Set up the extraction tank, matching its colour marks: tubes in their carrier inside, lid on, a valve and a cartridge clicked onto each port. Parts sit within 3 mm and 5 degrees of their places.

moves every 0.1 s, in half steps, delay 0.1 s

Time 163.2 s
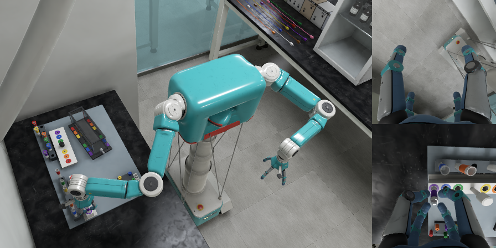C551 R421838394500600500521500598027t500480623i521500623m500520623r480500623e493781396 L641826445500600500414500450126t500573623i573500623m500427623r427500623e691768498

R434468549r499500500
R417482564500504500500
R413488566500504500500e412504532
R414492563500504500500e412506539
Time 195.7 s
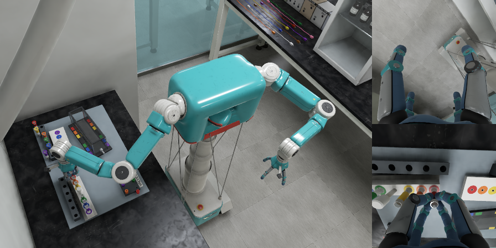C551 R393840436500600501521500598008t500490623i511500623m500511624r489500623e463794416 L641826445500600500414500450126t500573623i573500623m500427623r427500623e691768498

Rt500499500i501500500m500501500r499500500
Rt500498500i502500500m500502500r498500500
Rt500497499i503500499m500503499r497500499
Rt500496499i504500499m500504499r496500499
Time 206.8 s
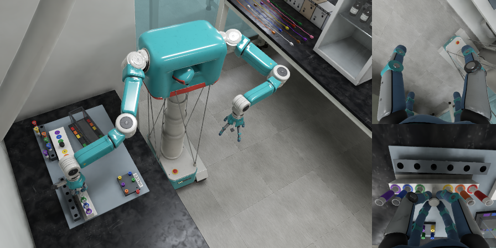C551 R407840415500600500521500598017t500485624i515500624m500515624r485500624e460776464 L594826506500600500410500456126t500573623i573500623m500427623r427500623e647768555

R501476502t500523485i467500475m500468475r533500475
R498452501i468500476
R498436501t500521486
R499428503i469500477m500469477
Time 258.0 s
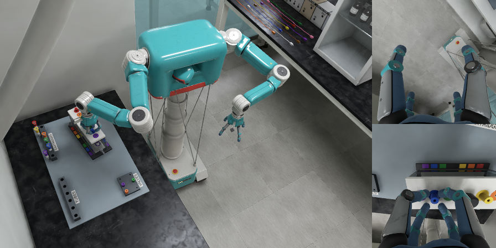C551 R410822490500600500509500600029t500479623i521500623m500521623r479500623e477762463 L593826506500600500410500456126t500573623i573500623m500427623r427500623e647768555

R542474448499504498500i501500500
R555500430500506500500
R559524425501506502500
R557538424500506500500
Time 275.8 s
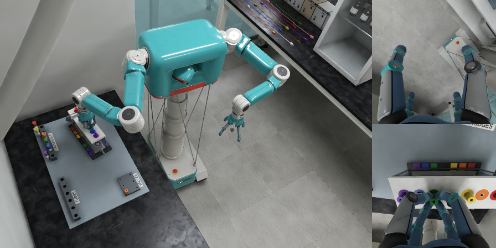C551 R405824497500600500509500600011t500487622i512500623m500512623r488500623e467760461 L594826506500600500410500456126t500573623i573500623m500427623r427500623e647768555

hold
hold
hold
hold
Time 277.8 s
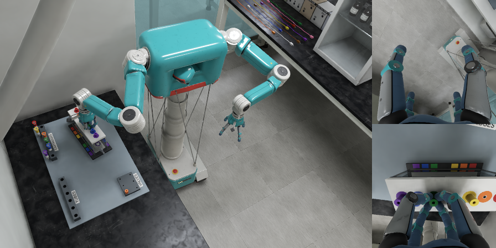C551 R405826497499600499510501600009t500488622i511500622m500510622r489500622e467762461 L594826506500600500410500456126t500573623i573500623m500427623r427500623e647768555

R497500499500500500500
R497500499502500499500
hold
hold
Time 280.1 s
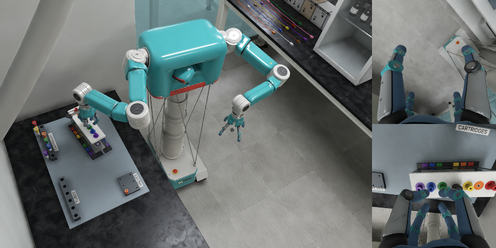C551 R412812488499600500511500599029t500479623i521500623m500521623r479500623e482752463 L594826506500600500410500456126t500573623i573500623m500427623r427500623e647768555

R558534421500506500500
R558540421
R557540424499504498500
R557538424499506498500e548506526
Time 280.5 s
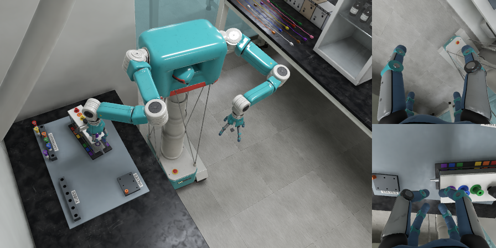C551 R423818473500600501514499599029t500479623i522500623m500521623r479500623e495754468 L594826506500600500410500456126t500573623i573500623m500427623r427500623e647768555

R557538424e543506525
R557538424498504501500e534512523
R557538424498504501500e528514520
R557540424500506500500
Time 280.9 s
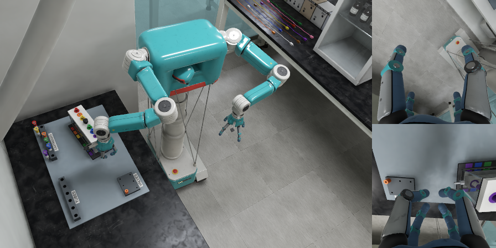C551 R437828454500600500518500598029t500479623i522500623m500521623r479500623e506757474 L594826506500600500410500456126t500573623i573500623m500427623r427500623e647768555

R556540422
R557538424500504500500
R557538424498504501500
R557540426497506499500
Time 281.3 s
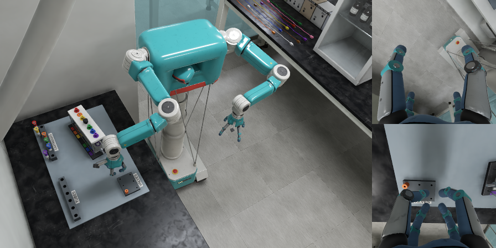C551 R448836439500600501521499598029t500479623i522500623m500521623r479500623e507760476 L594826506500600500410500456126t500573623i573500623m500427623r427500623e647768555

R550540431
R535540451500504500500
R520536472
R509520489
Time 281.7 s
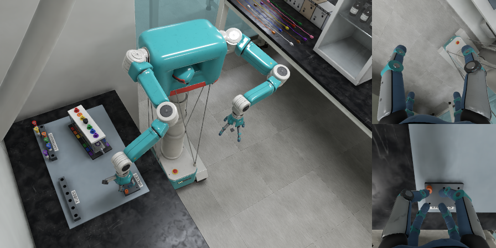C551 R459847424500600501524499597029t500479623i522500623m500521623r479500623e504767475 L594826506500600500410500456126t500573623i573500623m500427623r427500623e647768555

hold
hold
hold
hold
R498512501
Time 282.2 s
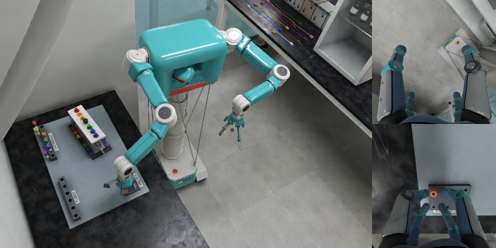C551 R460849423500600500524500597029t500479623i522500623m500521623r479500623e503767475 L594826506500600500410500456126t500573623i573500623m500427623r427500623e647768555

R499524498t500504500i496500500m500496500r504500500
R497530499t500505500i495500500m500495500r505500500
R498526501m500495500r505500500
R499516503t500505500i495500500m500495500r505500500
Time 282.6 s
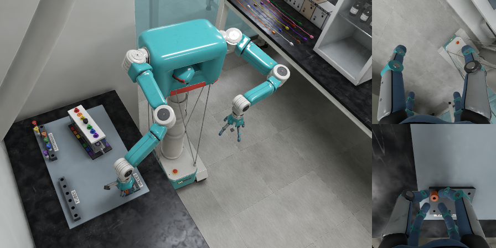C551 R460853423500600500524500597024t500481623i519500623m500519623r481500623e502770475 L594826506500600500410500456126t500573623i573500623m500427623r427500623e647768555

Rt500505500i495500500m500495500r505500500
Ri495500500m500495500r505500500
Rt500505500i495500500m500495500r506500500
Rt500499500i494500500m500499500r501500500
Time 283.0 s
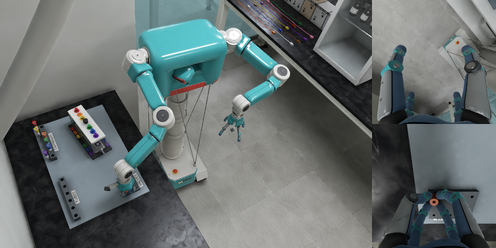C551 R460856423500600500525500597015t500487623i514500623m500515624r485500624e501771475 L594826506500600500410500456126t500573623i573500623m500427623r427500623e647768555

Rt500503499i496500498m500495498r505500498
R498494501t500508496i489500494m500487493r513500493
R498474501t500513493i483500489m500481489r520500488
R497448502t500509495i486500492m500484491r516500491
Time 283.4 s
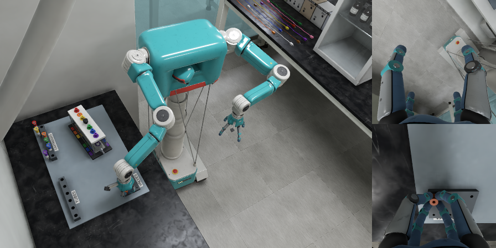C551 R460855423500600500524500597012t500488623i512500623m500514624r486500624e501771475 L594826506500600500410500456126t500573623i573500623m500427623r427500623e647768555

R492422513500498500500i488500493e522450500
R482408527r516500491
R464414548500496500500
R450430566
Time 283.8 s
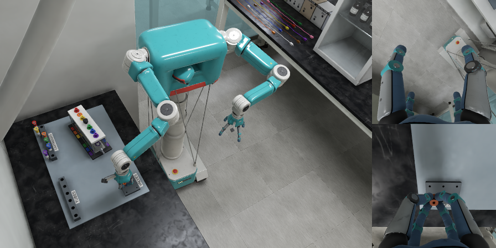C551 R456837428500600500523500597011t500489622i511500622m500514624r486500624e507760475 L594826506500600500410500456126t500573623i573500623m500427623r427500623e647768555

R441448577500496500500
R437462582m499484491
R435468583500498500500m499484491
R435468583500496500500m499484491
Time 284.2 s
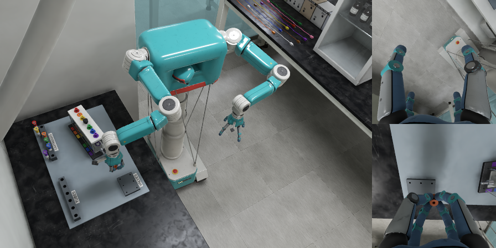C551 R443828445500600500521500598011t500489622i511500622m500513623r486500624e507755475 L594826506500600500410500456126t500573623i573500623m500427623r427500623e647768555

R436468585m499484491e473486482
R436468585502496499500i489501494m499484492e465482475
R435466586502496499500i489501494m499484492e458486473
R434468585500496500500i489501494m499484492r516501491e448498472
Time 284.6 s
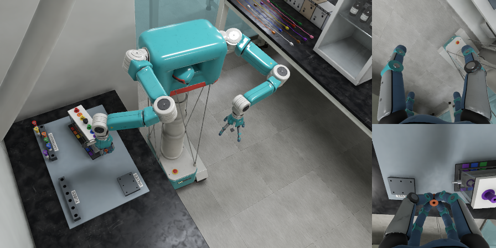C551 R431822461500600500518500598011t500489622i511500622m500513623r487500624e502752472 L594826506500600500410500456126t500573623i573500623m500427623r427500623e647768555

R435468583500496500500i489501494m499484491r516501491e442500471
R435468583i489501494m498484491r516501491e430496470
R435468586500496500500i489501494m498484491r516501491
R435468583500496500500i489501494m498484491r517501491
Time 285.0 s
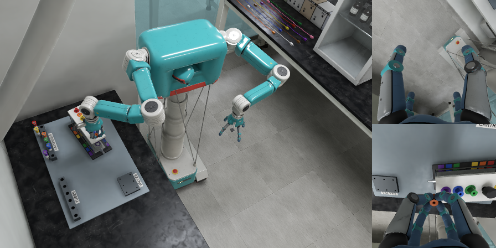C551 R417815479500600499516500599011t500489622i511500622m500513623r487500624e489751465 L594826506500600500410500456126t500573623i573500623m500427623r427500623e647768555

R436468585i489501494m498484491r517501491
R435468583500496500500i489501494m498484491r517501490
R434468585i489501494m498484491r517501490
R435470586502496499500i489501494m498484491r517501490
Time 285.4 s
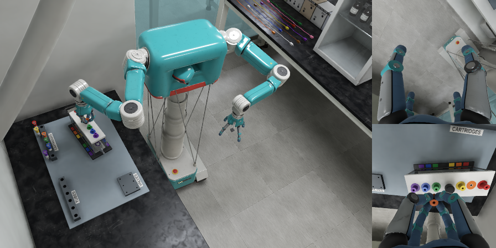C551 R401808500500600499513501599011t500489622i511500623m500513623r487500623e462750460 L594826506500600500410500456126t500573623i573500623m500427623r427500623e647768555

R436476585502496499500i489501494m498484491r516501491
R439490581501496502500i489501494m498484491r516501491
R453528560501496502500i489501494m498484491r516501491
R473562535500496500500i489501494m498484491r517501491
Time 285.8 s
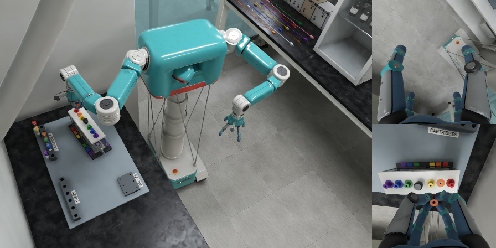C551 R390806515500600500511500599011t500489622i511500623m500513623r487500623e443750462 L593826506500600500410500456126t500573623i573500623m500427623r427500623e647768555

R488566515i489501494m498484491r517501490
R496552505t499509495i487501493m498482490r518501489
R501528502t499507496i489501494m498484491r517501490
Ri489501494m498484491r516501491
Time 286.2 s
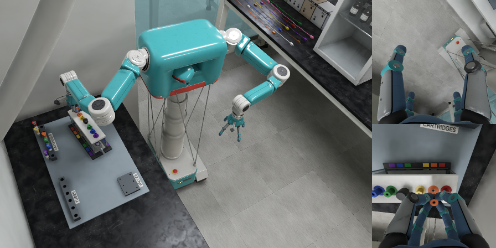C551 R388819518500600500509500600011t500489622i511500623m500513623r487500623e436754464 L594826506500600500410500456126t500573623i573500623m500427623r427500623e647768555

R500498500i489501494m498484491r516501491
Ri489501494m498485491r516501491
R498500501i489501494m498485492r516501491
R500506500i489501494m498485492r516501491
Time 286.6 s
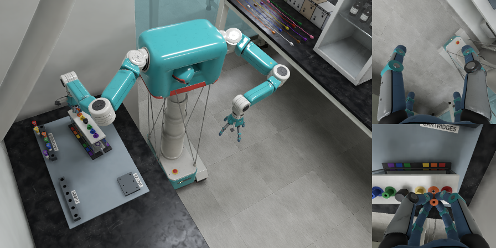C551 R388819518500600500509500600011t500488623i512500623m500512623r488500623e436755464 L594826506500600500410500456126t500573623i573500623m500427623r427500623e647768555

R500512500t499508496i489501494m498486492r516501491
R500514500i488501494m498486492r515501491
R500514500i488501494m498486493r515501492
R500512500i488501494m498486493r515501492
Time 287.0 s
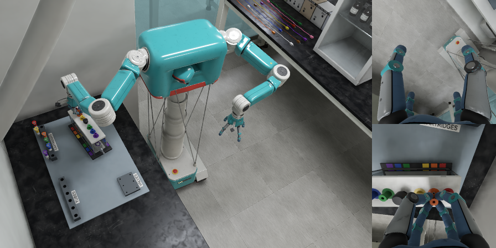C551 R388822518500600500509500600011t500488623i512500623m500512623r488500623e436756465 L594826506500600500410500456126t500573623i573500623m500427623r427500623e647768555

R500510500i488501494m498486493r515501492
Ri488501494m498486492r515501492
Ri488501494m498486492r515501492
Ri488501494m498486493r515501492
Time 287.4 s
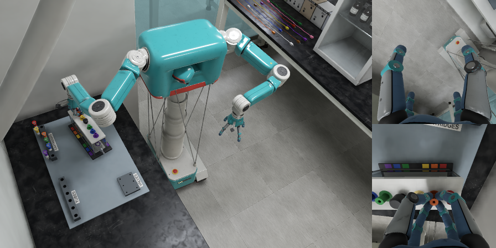C551 R388824517500600500509500600011t500488623i512500623m500512623r488500623e436757465 L594826506500600500410500456126t500573623i573500623m500427623r427500623e647768555

Rt499509496i488501494m498486493r515501492
Rt499511494i485501492m498484491r517501490
R501500502t499515492i479501487m498478486r523501486
R501502502t499515491i478501486m498477485r523501485
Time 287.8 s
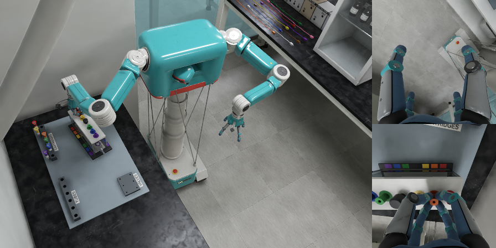C551 R388824517500600500509500600011t500488623i512500623m500513623r488500623e436757465 L594826506500600500410500456126t500573623i573500623m500427623r427500623e647768555

R498506501t499515491i479501486m498477485r524501485
R498508501t499515491i479501486m498477485r523501485
R500510500t499516490i478501485m498476484r525501483
R500516500t499518488i475501483m498473481r527501480
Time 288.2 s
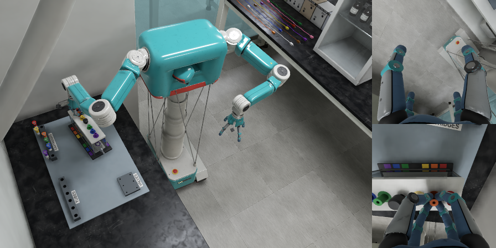C551 R388825517500600500509500600009t500489622i511500622m500512622r488500622e436757465 L594826506500600500410500456126t500573623i573500623m500427623r427500623e647768555

R500518500t499520486i472501480m498470478r531501477
R500522500t500521486i471500478m500470477
R500526500
R500530500m500470478
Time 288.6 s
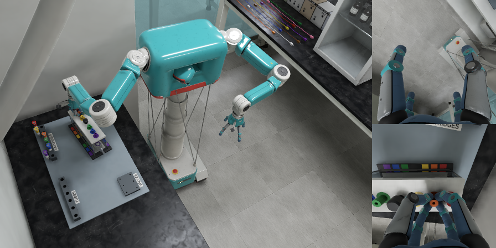C551 R388825517499600500510500600009t500489622i511500622m500512622r488500622e436758465 L594826506500600500410500456126t500573623i573500623m500427623r427500623e647768555

R496500501500500500500
R497500499
hold
hold
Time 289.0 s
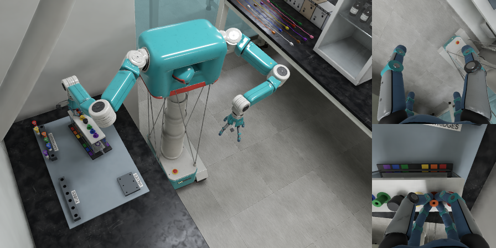C551 R388825517499600500510500600009t500489622i511500622m500512622r488500622e436758465 L593826506500600500410500456126t500573623i573500623m500427623r427500623e647768555

R498504501
R498504501501500497500
Rt500519487i472500479m500471478r529500478
R500502500t500510495i485500492m500484492r516500492
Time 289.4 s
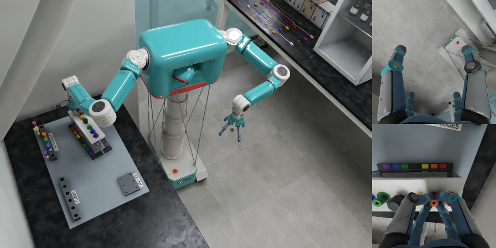C551 R388825517500600500509500600009t500489622i511500622m500512622r488500622e436758465 L594826506500600500410500456126t500573623i573500623m500427623r427500623e647768555

R500498500t500499500i500500501m500500501r500500501
Rt500498500i501500500m500501500r499500500
Rt500497499i502500499m500502499r497500499
Rt500497500i503500499m500503499r497500499
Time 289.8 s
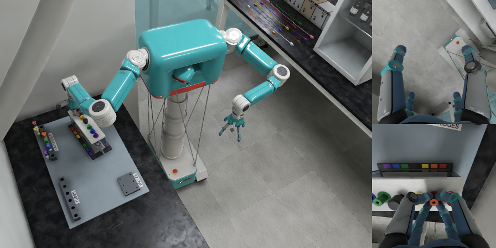C551 R388825517500600500509500600013t500487623i513500623m500514623r486500623e436757465 L594826506500600500410500456126t500573623i573500623m500427623r427500623e647768555

Rt500495500i505500500m500505500r495500500
Ri506500501m500506501
R499496503t500496501m500504501
Rr498500500
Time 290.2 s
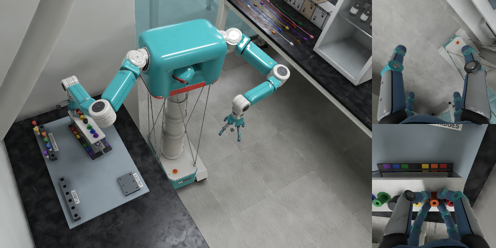C551 R388825517500600500509500600024t500482622i518500623m500519623r482500623e436757465 L594826506500600500410500456126t500573623i573500623m500427623r427500623e647768555

Rr498500500
R498484501t500496500i504500500m500504500r496500500
R496460501r496500500
R470458498500502500500
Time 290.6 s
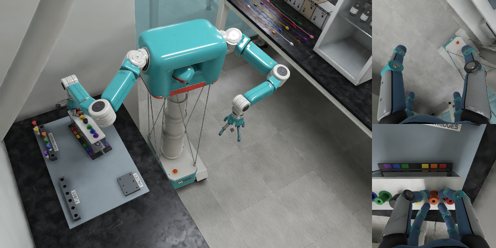C551 R387821517500600500509500600030t500478623i521500623m500522623r479500623e436756464 L593826506500600500410500456126t500573623i573500623m500427623r427500623e647768555

R429476494500506500500
R399500492500508500500
R392520492500508500500
R394532491500506500500
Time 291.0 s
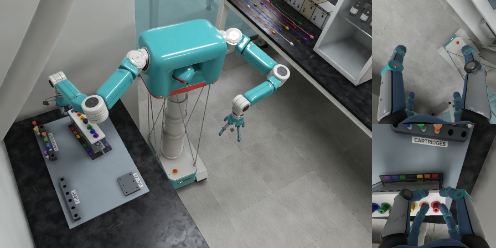C551 R372820516500600500514500599033t500477623i523500623m500523623r477500623e428755468 L593826506500600500410500456126t500573623i573500623m500427623r427500623e647768555

R394534491500506500500
R392536492500508500500
R394536491498508501500
R401532491499506503500e446552557
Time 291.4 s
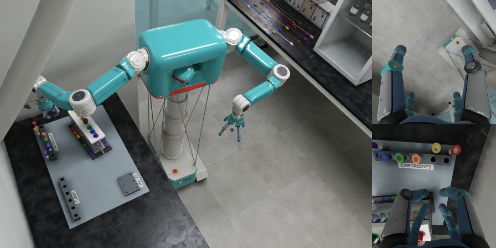C551 R346828514501600500520500598033t500477623i523500623m500523623r477500623e408759481 L593826506500600500410500456126t500573623i573500623m500427623r427500623e647768555

R415526491499506503500e462590559
R428530492501506502500e466596565
R445534496500504500500e472580566
R461538499e478560560
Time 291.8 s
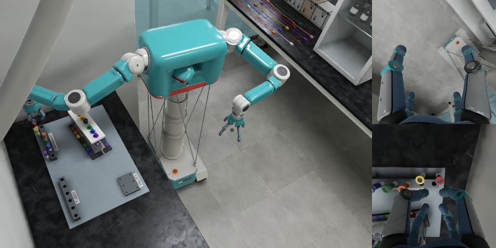C551 R331834512500600501524499597033t500477623i523500623m500523623r477500623e402773491 L593826506500600500410500456126t500573623i573500623m500427623r427500623e647768555

R478528500498502501500e487534538
R493512500
hold
hold
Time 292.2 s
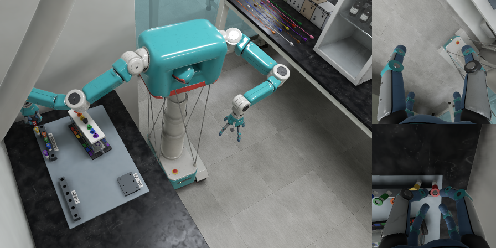C551 R327839512500600500525500597033t500477623i523500623m500523623r477500623e399781499 L594826506500600500410500456126t500573623i573500623m500427623r427500623e647767555

R494510502
R489520502e494520523
R491528501e494526528
R496530501t500504500i496500500m500496500r504500500e497526524
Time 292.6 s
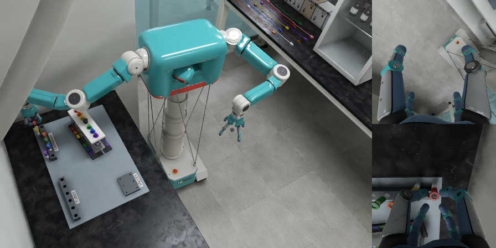C551 R326843512500600500525500597033t500477623i523500623m500523623r477500623e398784503 L593826506500600500410500456126t500573623i573500623m500427623r427500623e647767555

R498528501t500505500i495500500m500495500r505500500e499522520
R501524502m500495500e500520514
R500514500500500500500t500505500i495500500m500494500r505500500
R500504500t500505500i495500500m500495500r505500500
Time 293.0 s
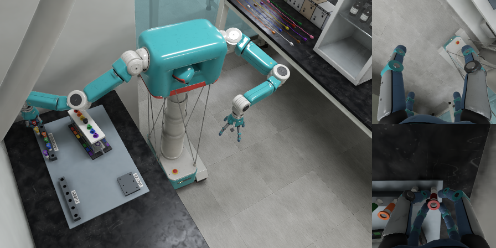C551 R326848512500600500525500597023t500482623i518500623m500518623r482500623e398788506 L593826506500600500410500456126t500573623i573500623m500427623r427500623e647768555

Ri495500500m500494500r505500500
Rt500505500i495500500m500494500r505500500
Rt500505500i495500500m500494500r505500500
Rt500505500i495500500m500494500r505500500
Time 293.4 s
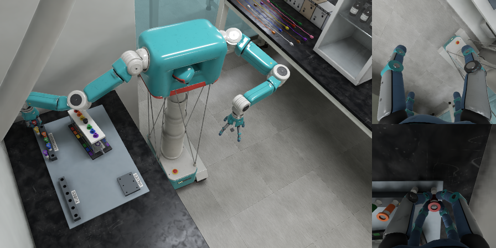C551 R326848512500600500525500597013t500487623i514500623m500513624r486500623e398788506 L593826506500600500410500456126t500573623i573500623m500427623r427500623e647767555

R498494501t500499500i499500500m500499499r506500500
R498478501t500507496i489500494m500487493r510500494e502500499
R501456502t500516490i478500485m500476484r521500485e504500495
R514434503500498500500t500523484i468500475m500468475r530500475e512498478
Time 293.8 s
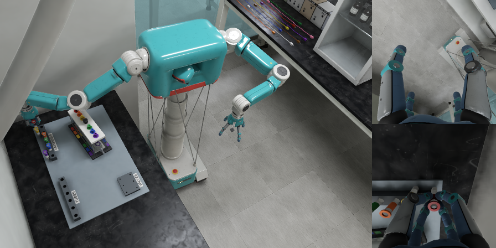C551 R325845512500600500525500597010t500488623i512500623m500511623r489500624e398788506 L593826506500600500410500456126t500573623i573500623m500427623r427500623e647768555

R528422506500496500500
R553424511500494500500r528500478
R575432515499494498500i470500477e549506444
R590440517499492498500e554498436
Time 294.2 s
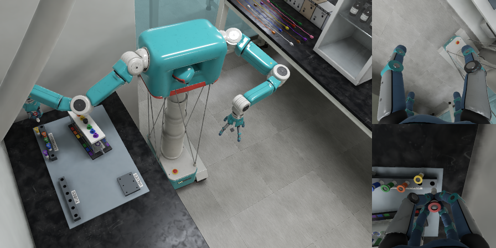C551 R336828514499600500521500598007t500490622i511500622m500510623r490500622e405788496 L593826506500600500410500456126t500573623i573500623m500427623r427500623e647767555

R594442519500492500500e553480431
R594446519502494499500e550460431
R593446520501494497500e547444433
R594446522501492497500e543436438
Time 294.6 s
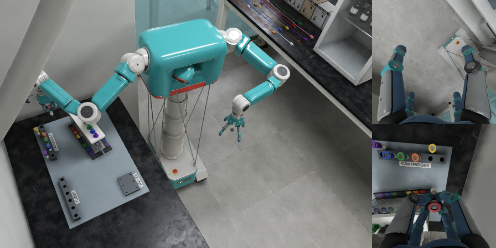C551 R356816518499600500516501599007t500490622i511500622m500510623r490500622e417781481 L594826506500600500410500456126t500573623i573500623m500427623r427500623e647767555

R594448522502492499500e542428444
R594448522502494499500e542424451
R589454523501494497500e537418459
R569476517501494497500e531434470
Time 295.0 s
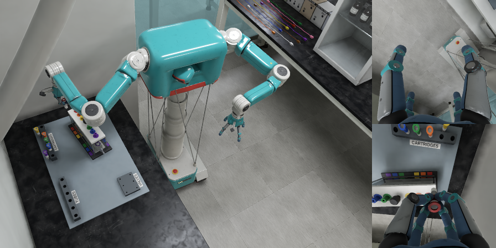C551 R376806522499600500511500599007t500490622i511500622m500510623r490500622e425764470 L594826506500600500410500456126t500573623i573500623m500427623r427500623e647767555

R545498511e521456484
R522504507e510482493
R507502503e505494497
hold
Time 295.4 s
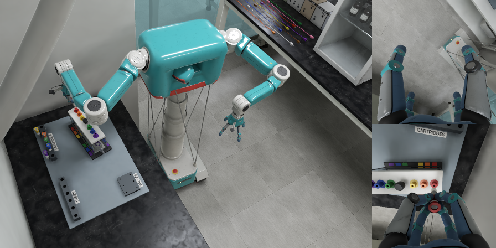C551 R383806524500600500509500600007t500490622i511500622m500510623r490500622e428759468 L593826506500600500410500456126t500573623i573500623m500427623r427500623e647768555

hold
R498508501501500502500
R498516501
R499518503
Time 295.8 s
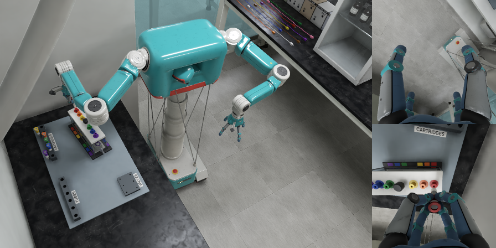C551 R383808524499600501509499600007t500490622i511500622m500510623r490500622e429759467 L594826506500600500410500456126t500573623i573500623m500427623r427500623e647768555

R499516503
R498516501
R498512501
hold
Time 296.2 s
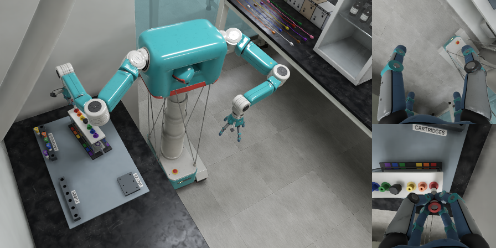C551 R383811524499600501510499600007t500490622i511500622m500510623r490500622e429760468 L594826506500600500410500456126t500573623i573500623m500427623r427500623e647768555

hold
hold
R500506500
R502508499
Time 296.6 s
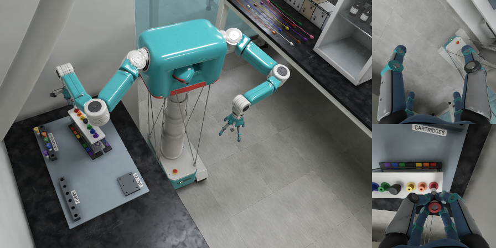C551 R383811524499600501510499600007t500490622i511500622m500510623r490500622e429760468 L594826506500600500410500456126t500573623i573500623m500427623r427500623e647768555

R502510499
R502514499
R500518500
R500520500
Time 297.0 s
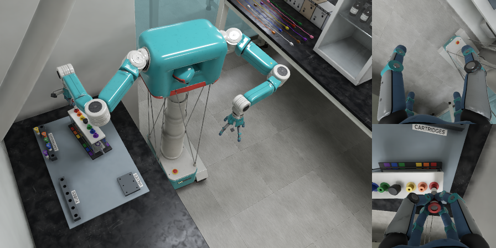C551 R383812524499600501510499600007t500490622i511500622m500510623r490500622e430761467 L594826506500600500410500456126t500573623i573500623m500427623r427500623e647768555

R500520500500498500500
R502522499
R500526500499500498500
R499530498
